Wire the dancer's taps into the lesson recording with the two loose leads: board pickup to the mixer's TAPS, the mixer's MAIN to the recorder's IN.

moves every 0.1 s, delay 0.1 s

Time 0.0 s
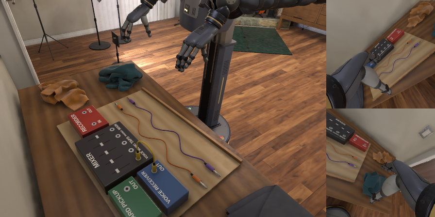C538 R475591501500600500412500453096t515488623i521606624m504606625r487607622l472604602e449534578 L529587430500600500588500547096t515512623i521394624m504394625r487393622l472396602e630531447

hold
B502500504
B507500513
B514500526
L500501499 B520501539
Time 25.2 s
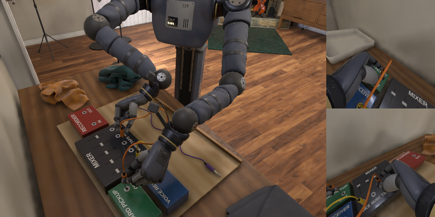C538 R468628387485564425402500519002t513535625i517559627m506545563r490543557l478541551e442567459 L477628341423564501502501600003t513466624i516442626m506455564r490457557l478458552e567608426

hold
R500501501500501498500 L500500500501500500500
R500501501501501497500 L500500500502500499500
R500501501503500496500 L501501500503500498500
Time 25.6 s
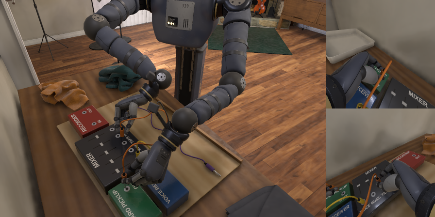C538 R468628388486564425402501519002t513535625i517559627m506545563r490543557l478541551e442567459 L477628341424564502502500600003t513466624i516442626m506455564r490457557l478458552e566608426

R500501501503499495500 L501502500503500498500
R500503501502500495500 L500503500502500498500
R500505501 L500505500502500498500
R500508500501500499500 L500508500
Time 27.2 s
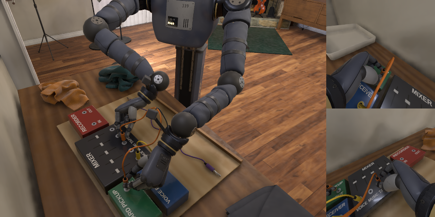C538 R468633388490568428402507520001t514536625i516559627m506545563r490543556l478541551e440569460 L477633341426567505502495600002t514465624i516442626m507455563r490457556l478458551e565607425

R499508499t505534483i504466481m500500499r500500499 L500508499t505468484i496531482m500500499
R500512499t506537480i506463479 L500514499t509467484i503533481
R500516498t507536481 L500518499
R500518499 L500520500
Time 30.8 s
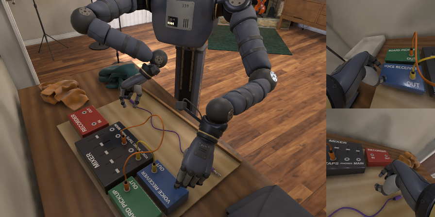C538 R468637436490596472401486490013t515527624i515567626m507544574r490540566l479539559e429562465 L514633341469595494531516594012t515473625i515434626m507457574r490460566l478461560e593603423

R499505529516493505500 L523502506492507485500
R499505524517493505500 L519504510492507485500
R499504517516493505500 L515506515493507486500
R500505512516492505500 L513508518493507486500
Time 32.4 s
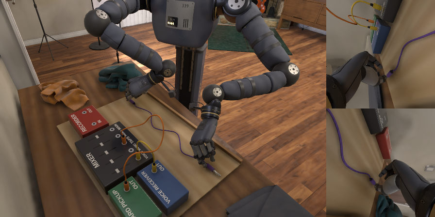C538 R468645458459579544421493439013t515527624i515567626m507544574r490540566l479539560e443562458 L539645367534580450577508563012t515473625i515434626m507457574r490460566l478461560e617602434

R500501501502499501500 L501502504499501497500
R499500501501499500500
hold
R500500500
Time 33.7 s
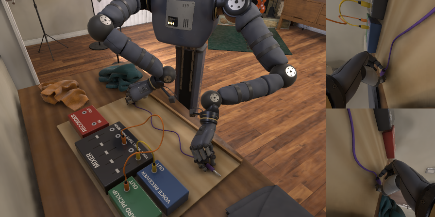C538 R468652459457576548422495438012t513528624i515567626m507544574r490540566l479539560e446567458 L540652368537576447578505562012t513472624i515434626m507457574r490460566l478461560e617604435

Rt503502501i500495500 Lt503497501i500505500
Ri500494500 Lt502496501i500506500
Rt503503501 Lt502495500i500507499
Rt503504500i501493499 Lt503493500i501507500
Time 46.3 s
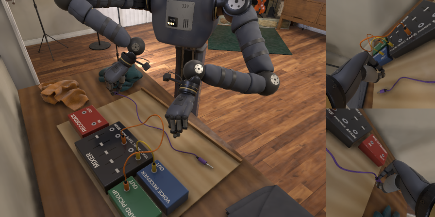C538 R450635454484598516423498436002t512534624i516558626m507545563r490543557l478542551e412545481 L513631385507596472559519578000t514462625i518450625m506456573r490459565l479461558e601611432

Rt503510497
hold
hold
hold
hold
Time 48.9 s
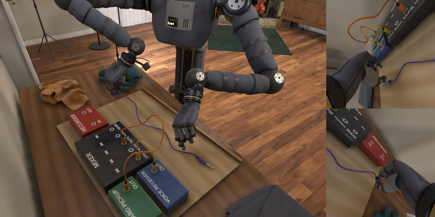C538 R450635454484598516423498436002t513534624i516558626m507545563r490543557l478542551e412545481 L524639380526588461566513574016t514475624i515431626m506456574r490459566l479461559e606609433

L520516492494503486500
L517513494495502489500t500499500i499500500
L512509496497501492500
L508506497498501495500t500499500
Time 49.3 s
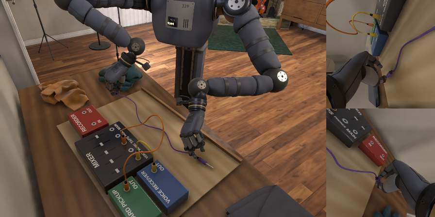C538 R450635454484598516423498436002t513534624i516558626m507545563r490543557l478542551e412545481 L533644376540578453570507571015t515474624i515432626m506456574r490459566l479461559e609608433

L504503498
L501501500500500499500
hold
hold
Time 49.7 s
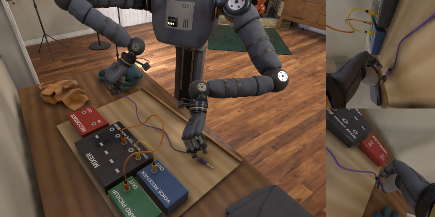C538 R450635454484598516423498436002t513534624i516558626m507545563r490543557l478542551e412545481 L534645376543576452571505571014t515473624i515432626m506456574r490459566l479461559e610608434

L501505500
L502510500
L502514500
L501514499
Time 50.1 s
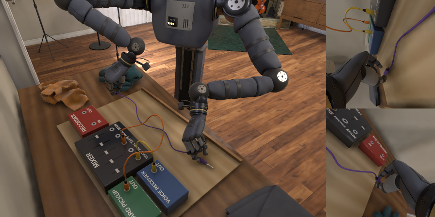C538 R450635454484598516423498436002t513534624i516558626m507545563r490543557l478542551e412545481 L535648375543576452571505571014t515473624i515432626m506456574r490459566l479461559e610608434

L500511499
Rt501510497 L499506500e500499499
L500504500t501499500
Lt503499500
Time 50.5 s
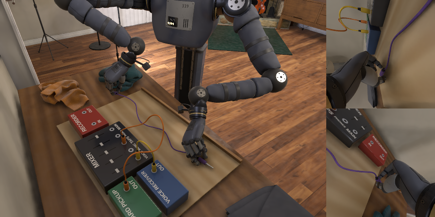C538 R450635454484598515423498436002t513534624i516558626m507545563r490543557l478542551e412545481 L535652375543576451571505570014t512473624i515432626m506456574r490459566l479461559e610609435

Lt504499500
Lt504496500i500503500
Lt503496500i500504500
Li500505500
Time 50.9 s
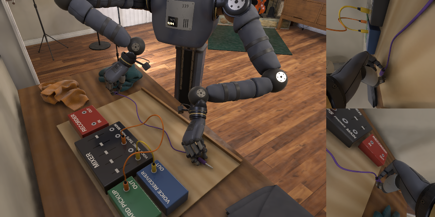C538 R450635454484598515423498436002t513534624i516558626m507545563r490543557l478542551e412545481 L535652375543576452571505571013t512472624i515433626m506456574r490459566l479461559e610609435

Lt503495500i501505500
Li501506500
Lt503496500i501507499
Lt503496500i501508499
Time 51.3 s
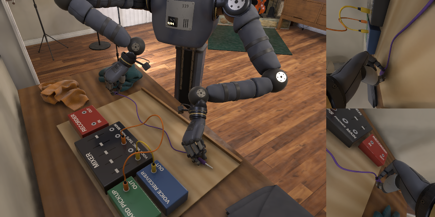C538 R450635454484598515423498436002t513534624i516558626m507545563r490543557l478542551e412545481 L535652375543576451571505570007t513469624i515436626m506456574r490459566l479461559e610609435

Lt502496500i501508499
Lt502496500
Lt502500500i501505499
Lt503494498i502509497m500500499r500500499
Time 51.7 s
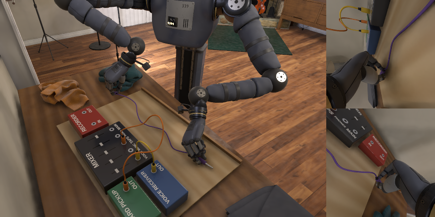C538 R450635454484598515423498436002t513534624i516558626m507545563r490543557l478542551e412545481 L535652375542576451571506570003t513467625i515441626m506456574r490459566l479461559e610609435

Lt503487496i502515495m500500497r500500497l500500498
Lt503482494i503518493l501500497
Lm500500497r500500497
Li503518493m500500497r500500497l501499497
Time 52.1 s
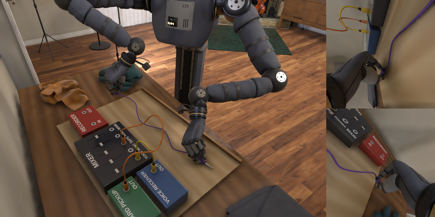C538 R450635454484598515423498436002t513534624i516558626m507545563r490543557l478542551e412545481 L535652375542576451571506570001t513466624i516442626m506456572r490459563l479461558e610609435

Lm500500497
Lm500500497r500500497l500500498
Lm500500497r500500497l500500498
L502500501
L501496501m500500497r500499497l500499498
R499499499499500499500 L499490501501500501500
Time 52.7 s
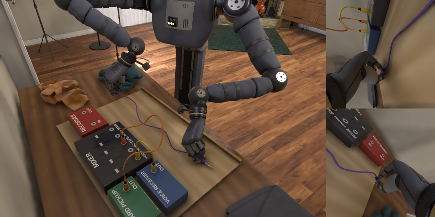C538 R450635454484598515423498436002t513534624i516558626m507545563r490543557l478542551e412545481 L535652375542576451571506570001t513465624i516443626m506456567r490460559l479460553e610609435

R498498500 L496484502501499502500t502488497i502513496m500500497l500499498
R496497500497500497500 L490480505502498505500t502493498i501508497r499499499
R494496500496499496500 L484480508503497508500m500499498l500499499
R491495499494499494500 L478482511505496511500t502492498r499498500
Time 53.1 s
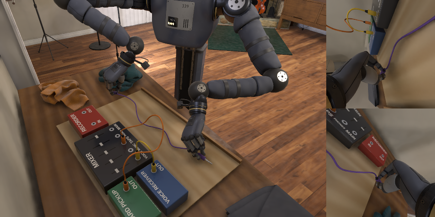C538 R450634454486598513423498436002t513534624i516558626m507545563r490543557l478542551e411544483 L533646376540579454569507572002t513466624i516443626m507456564r490459557l478459551e609608434

R488494498492499493500e477503532 L474483513506495513500r500499500
R487493498492499492500e472510541 L472484515506494515500
R487493499492499492500e474515544 L471485515507494516500
R487493499491500492500e477514545 L470486515507494516500
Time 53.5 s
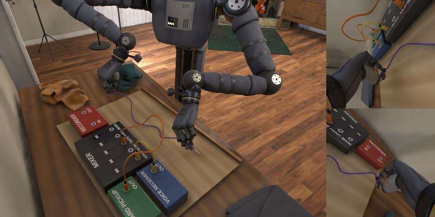C538 R445632453496600503424499435002t513534624i516558626m507545563r490543557l478542551e402546496 L522639382528589463562513577003t514467624i516443625m507455563r490457557l478459551e603611433

R487494498491500492500e482510543 L471486515507494515500
R487493497491499492500e485508544 L471486516507494515500
R487493498492499492500e487511546 L471486515506494516500
R487494499492499492500 L471486515506494516500
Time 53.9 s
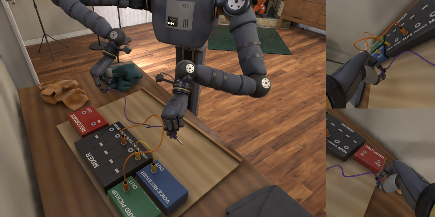C538 R440629452507599490424499435002t513534624i516558626m507545563r490543557l478542551e394550515 L509633390509596475552517584003t514467624i516443625m507455563r490457557l478459551e594615434

R487494499491499492500 L471486515507494515500t500490497i501507498m500500501
R487493498491499492500 L471487516507494515500e478507506
R487493498491499491500e499506539 L471487516507494516500
R487493497491499491500e499509539 L472487516506494516500
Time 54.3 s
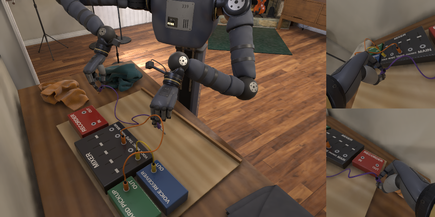C538 R435626451519596478425500434002t513534624i516558626m507545563r490543557l478542551e392553533 L496627397488598485540518590003t513466624i516442626m507455564r490457557l478459551e584620437

R487494497492499492500e502508533 L472487515506494516500
R489495494492499492500 L471488513507494516500
R492495489491500492500 L472491511507495516500e482504507
R495497482491500492500 L473495507506494515500e490499501
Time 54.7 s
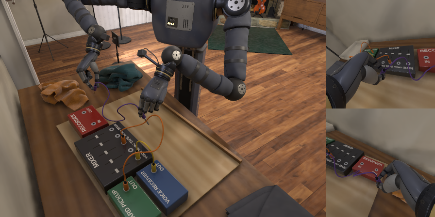C538 R430623449531589467426500433002t513534624i516558626m507545563r490543557l478542551e392556546 L482622404466594493527517595003t513466624i516442626m507455564r490457557l478459551e574624441

R500498474492499492500 L474498503506494515500e493497498
R504499465492499492500 L475501499507494516500e495498499
R507501459491499492500 L476504496507494516500e496499499
R508501457491499492500t503511497i502490497 L476505494507494516500e496500499
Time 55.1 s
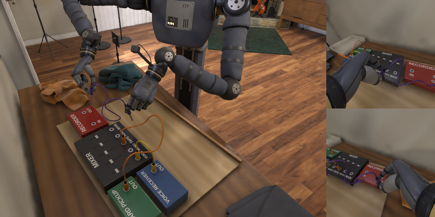C538 R429622440540581457427500432002t513534624i516558626m507545563r490543557l478542551e392557542 L472620406449586498517512598003t513466624i516442626m507455564r490457557l478459551e570623441

R508502458492499492500t503513496i502488496e502523472 L476505495506495516500e495500500
R508504463493500493500t503515496i502486496e504536481 L479507496505495514500e496500501
R506507470494500494500t503516495i502484495r500500499e506541487 L483510497505496511500e496502505
R504509478495500496500t503518494i503483493m500500499e507536493 L488511498504497508500e496505508
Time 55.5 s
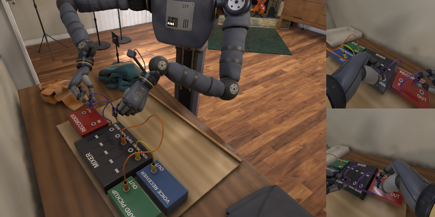C538 R433623419550569448428501431002t513535624i516558626m507545563r490543557l478542551e392565530 L459622404429571501506504600003t513466624i516442626m507455564r490457557l478459551e568623441

R502510486497500498500t503519493i503481492e507530497 L493512499502498505500e497505508
R501509494498500499500t503516495i503484494e505521501 L496510500501499503500
R500507499t503511497i502489497e504513501 L499507500
Rt503509497i502491497e502507502 L500503500
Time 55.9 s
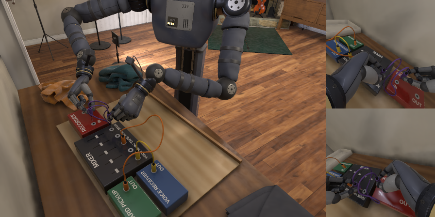C538 R434626412553565445428500431001t513535624i516557626m507545563r490543556l478542551e395578528 L455627404424565502502500600003t513466624i516442626m507455564r490457557l478459551e567625444

R500501500500501500500m500500501
hold
Rt502510497
hold
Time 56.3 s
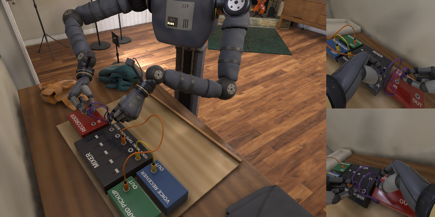C538 R434628412553564444428500431002t513534624i516558626m507545563r490543556l478542551e395580528 L455628404423564502502500600003t513466624i516442626m507455564r490457557l478459551e567625445

hold
R500500501500500499500 L501500500t502492498
R500501501 L501501499501500501500
R500503501500500498500e502506503 L501502499
R500504500500500497500e502508503 L501503499502500501500
R500506500e502508503 L501504499
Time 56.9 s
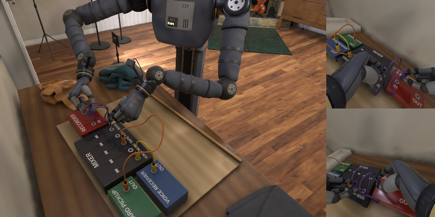C538 R434628413554563444427501431002t513534624i517558626m507545563r490543556l478542551e396581529 L455628404423564502502499600003t514466624i516442626m507455564r490457557l478459551e568625445

R499506500500500499500e502507502 L501506499501500501500
R500508501e503508502 L500508500
R500509501e503509502 L500510500
R500509500e504510501 L500508501
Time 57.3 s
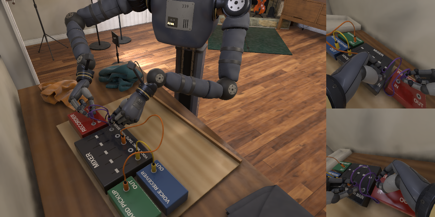C538 R434631413555562445428503431002t513534624i517558626m507545563r490543556l478542551e397584530 L456631403422563504502497600003t514466624i516442626m507455564r490457557l478459551e568626446

R500507500e503508501 L501507500
R500504500 L500504500
Rt502511497i501490497
Rt502513496i501488496 Lt501490497i502510497m500500499
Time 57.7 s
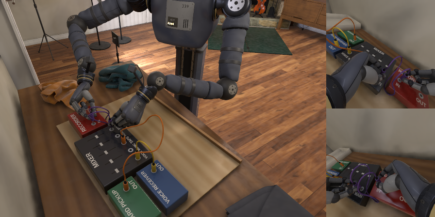C538 R434634413555562444428503431002t514534624i517558626m507545563r490543556l478542551e398587530 L456633403422562503502497600003t514466624i516442626m507455564r490457557l478459551e569626446

Rt502514496i501486496 Lt501488496i502512496
Rt502517495i502483494 Lt501485495i503514495
R500503500t504526490i505474489r500500501 L500502500t502477491i504522490l500500501
R500504500t506536482i508464480 L500503500t504467484i506533482m500500501
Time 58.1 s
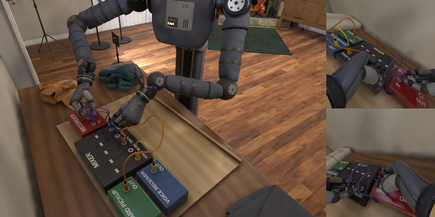C538 R434634413555562444428502431002t514535624i516558626m507545563r490543556l478542551e398587530 L456633403422563503502497600002t514466624i516443626m507455563r490457557l478459551e569626446

R500507500t506536481e504508502 L500506499t504465483i506534481
R500511500t506537481i508464479r500500499e505511502 L500509499m499500500l500500499
R500515500m500500499e506514502 L500513500m500500499
R501516500i508463479e507516503 L500516500r500500499
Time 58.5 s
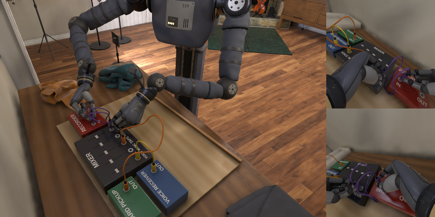C538 R434635413555562444428502431000t514536624i516557626m507545563r490543557l478542551e399590531 L456635403422562503502497600001t514465624i516443625m507455564r490457557l478459552e569626447

R501519501e508516503 L500518499
R500520500e507513502 L500518499
R501515499
L500511499
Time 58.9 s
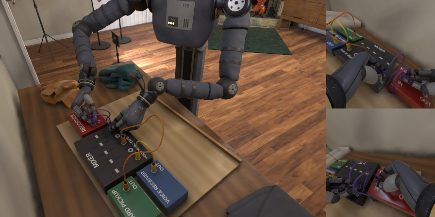C538 R434639413555561444428502431000t515536624i516557626m507545563r490543556l478542551e401594532 L456638403421562503503498600000t515465624i517443625m507455563r490457556l478459551e570627448

hold
hold
R501507500 L499506499
R501503500e501502501 L499502499
R501500499e501503502 L499500499
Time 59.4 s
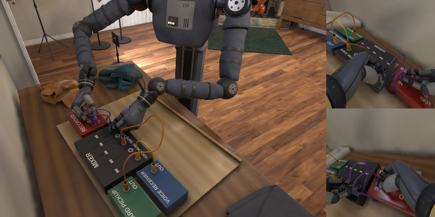C538 R434639413555561443428502431000t515536624i516557626m507545563r490543556l478542551e402595532 L456638403421561503502498600000t515464624i517443625m507455563r490457556l478459551e570627448

R501498500e501503501 L500499500
L500499500
Rt504526489i505473487 Lt503474488i504527487
Rt502509497i502490497 L501499500t501491497i501509497
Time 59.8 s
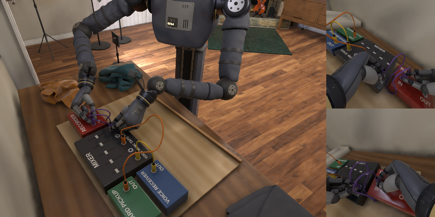C538 R434638413555562444427503431000t513536624i516557626m507545563r490543556l478542551e402596533 L456638403422563504502497600000t514465624i517443625m507455563r490457556l478459551e570627448

R500499501t500499500i500501500e502502502 Lt500501500i500499500
R499499501t500498500i499502500e503504504 L502499500t500502500i499498500
R499499502t500497500i499503500e502504504 L503499500t501503500i500497500
R497497503t501496500i500503500 L505498500t501503500i500497500
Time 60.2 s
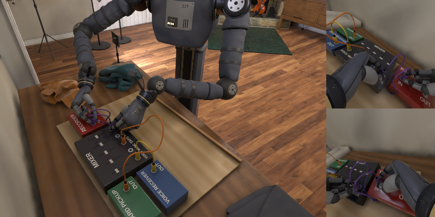C538 R434638413555562445428503431003t513534624i516560627m507545563r490543556l478542551e403597533 L456638403422563504502497600004t513467624i516441626m507455563r490457556l478459551e570627448

R495495506t501492500i499508499m500499505r500499502l501498502 L508496500t501506500i499493499m500502503r500500503l501501504
R492491509t501495500m500499504r500498506l501497503 L513492502m500501504r500501504l500501503
R492487513t501499500i500502499m499499508r500499505l501498506 L519489504t501503501i499496500m500501508r500502507l501502506
R493482517t501494500i500506500m499500504r500499503 L525486509t500509500i499490500r500501504l500501503
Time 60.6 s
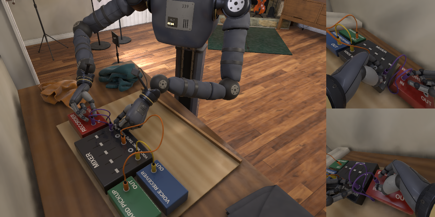C538 R432636415555562444428503431012t514528624i515566626m507544566r490542558l479540553e401595536 L459636403422563503502497600011t514472624i516435625m507456565r490458558l478459553e573627448

R496479520t501485500i500514500m499501504r500500502 L531486514t501516500i500484500m500500504r500499504e529500503
R501477522i500515500m500500502r500500502l500500503 L534486519t500514500i500486500m499500502r500500502l501500502e532500505
R505476523t500489500m500500502r500500502l500500502 L534487523m499500503r500500502l501500502e532500508
R507475523m500499503r500500502l500500502 L534487525
